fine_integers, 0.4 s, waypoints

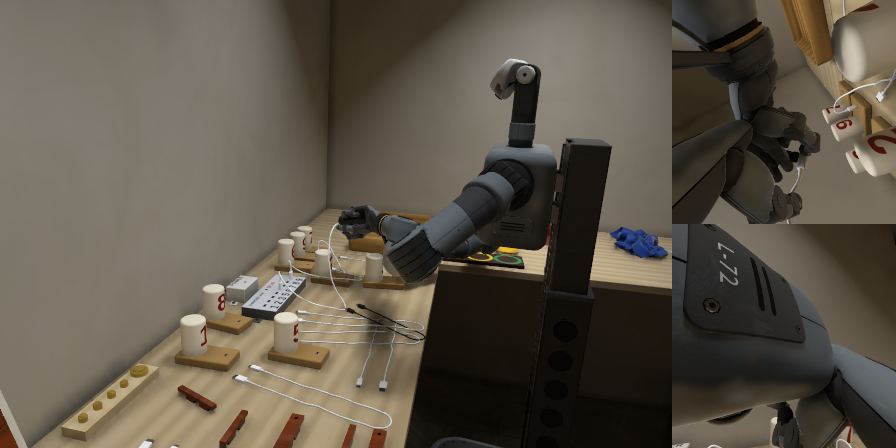R 547 -7 175, 81 38 -44, 58 -42 70, 0, tips 16 34 108, 25 55 110, 6 45 63, -14 43 57. L 530 26 205, 98 10 -17, -13 97 -21, 24, tips 18 -26 123, 25 -68 125, 6 -65 124, -13 -40 67. Base. Camera 49 1438 607, 32 -91 -26, -94 -34 3
54715,-660,17458,19486,15314,15011,0,1634,3386,10759,2462,5486,10972,560,4455,6328,-1357,4306,5681,52968,2620,20490,-2759,17245,-895,2404,1768,-2557,12332,2539,-6765,12474,560,-6456,12376,-1311,-4027,6662,0,0,0

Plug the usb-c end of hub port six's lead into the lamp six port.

54537,-308,18372,19546,15387,14827,0,1837,4384,10264,2361,4482,10286,560,4457,6370,-1338,4234,5743,52910,2373,19471,-1574,16271,427,2711,1565,-2545,12435,2537,-6818,12415,560,-7093,12529,-1313,-4027,6673,-8,0,3
